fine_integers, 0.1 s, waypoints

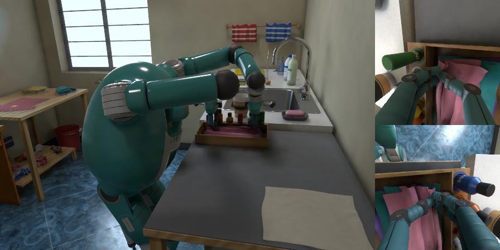R 233 247 52, -3 36 -93, -5 93 36, 0, tips 0 -13 143, 12 -3 145, -12 -1 143. L 420 261 57, -1 36 -93, 5 -93 -37, 0, tips 0 10 145, 12 -1 146, -12 -3 146. Base. Camera 516 -1000 524, -29 89 -35, 95 30 -4
23283,24747,5240,843,-30714,-5668,0,0,-1333,14310,1151,-324,14488,-1151,-140,14298,42016,26109,5674,-27667,-749,45,0,0,1010,14470,1151,-132,14551,-1152,-255,14598,0,0,0

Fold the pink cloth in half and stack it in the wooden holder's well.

23241,24612,5329,837,-30713,-5667,0,0,142,13615,1151,-1614,13768,-1152,-946,13854,41939,26103,5755,-27671,-750,40,10,0,-905,13431,1152,1308,13762,-1151,1237,13823,4,3,6
